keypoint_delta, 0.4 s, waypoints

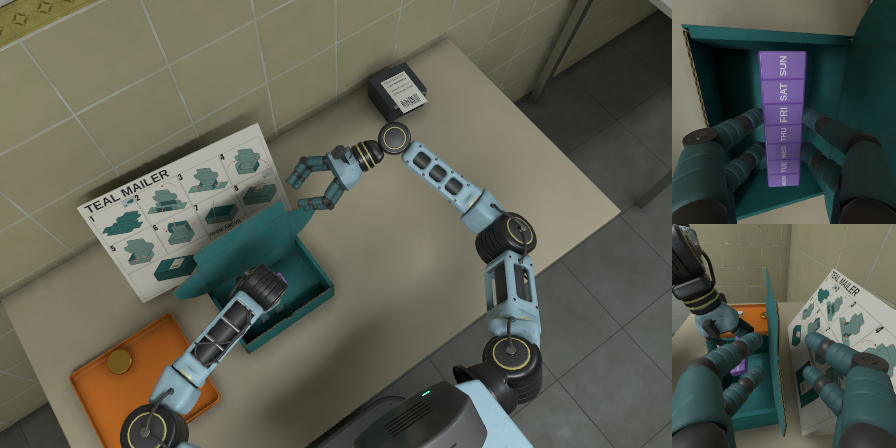R -80 1058 534, -87 29 -41, -44 -5 90, 38, tips 19 -27 131, 19 27 131, -19 27 131, -19 -27 131. L -180 1217 362, -18 96 22, -56 -28 78, 31, tips 19 23 131, 19 -24 131, -19 -24 131, -19 23 131. Base. Camera 1331, -1 92 40, 100 1 0

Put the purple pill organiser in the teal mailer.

R499500500502500496498500504t500500500i500500501m500500500r500500500 L491573521510504491493496514t500490497i500517495m500516495r500486496 B500500500
